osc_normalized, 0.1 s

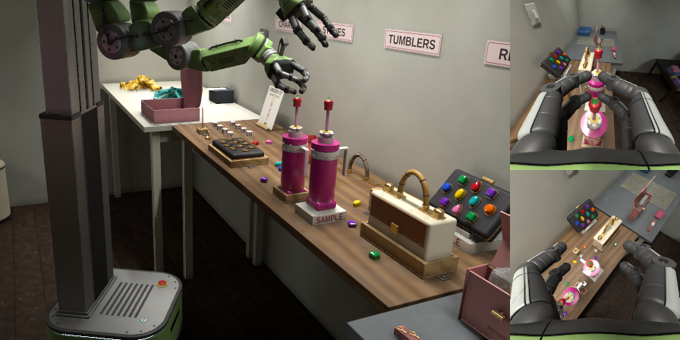R 716 -348 492, 66 -24 -71, -34 -94 0, 82, tips 19 -49 147, 18 49 147, -18 49 147, -18 -49 147. L 659 -199 350, 55 -77 -33, -82 -58 0, 8, tips 18 11 147, 18 -13 147, -18 -13 147, -18 13 147. Base. Camera 680 -1713 593, -9 94 -32, 99 10 3

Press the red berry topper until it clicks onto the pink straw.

[0.000, 0.000, 0.000, 0.000, 0.000, 0.000, -0.30, 0.000, 0.000, 0.000, 0.000, 0.000, 0.000, 0.000, 0.000, 0.000, 0.000, 0.000, 0.000, 0.004, -0.001, -0.017, 0.000, 0.000, 0.000, 1.00, 0.000, -0.010, 0.000, 0.000, 0.009, 0.000, 0.000, 0.009, 0.000, 0.000, -0.009, 0.000, 0.000, 0.000, 0.000]
